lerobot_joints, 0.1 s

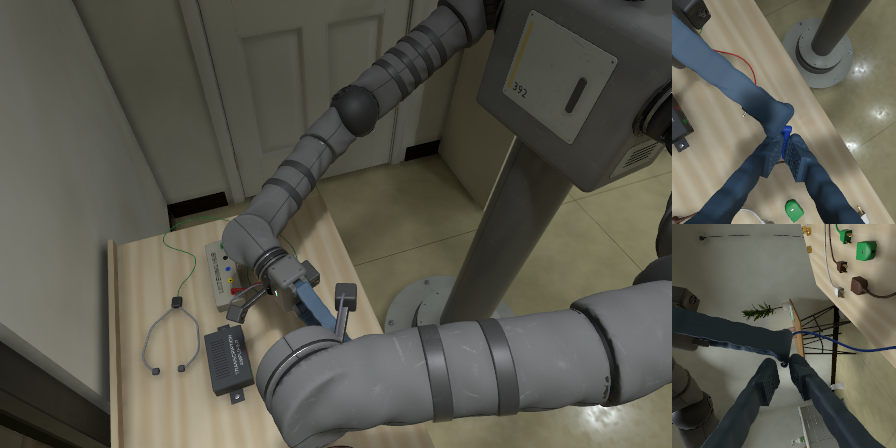R joints 63 -2 -62 38 -65 82 -26, 599 204 188, -23 97 -9, -1 -9 -100, 12. L joints 99 30 -111 56 -91 112 -153, 613 238 186, -29 -24 -93, -67 74 2, 3. Camera 723 413 784, -28 -56 -78, -89 45 0
{"right_j1.pos": 63.0, "right_j2.pos": -1.6, "right_j3.pos": -62.2, "right_j4.pos": 37.6, "right_j5.pos": -64.8, "right_j6.pos": 81.5, "right_j7.pos": -25.9, "right_grip.pos": 10, "left_j1.pos": 99.2, "left_j2.pos": 30.0, "left_j3.pos": -110.7, "left_j4.pos": 55.6, "left_j5.pos": -91.3, "left_j6.pos": 112.3, "left_j7.pos": -152.8, "left_grip.pos": 2}

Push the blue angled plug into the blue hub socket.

{"right_j1.pos": 62.9, "right_j2.pos": -1.7, "right_j3.pos": -62.2, "right_j4.pos": 37.7, "right_j5.pos": -64.8, "right_j6.pos": 81.4, "right_j7.pos": -25.8, "right_grip.pos": 10, "left_j1.pos": 99.2, "left_j2.pos": 30.0, "left_j3.pos": -110.7, "left_j4.pos": 55.6, "left_j5.pos": -91.3, "left_j6.pos": 112.3, "left_j7.pos": -152.9, "left_grip.pos": 0}
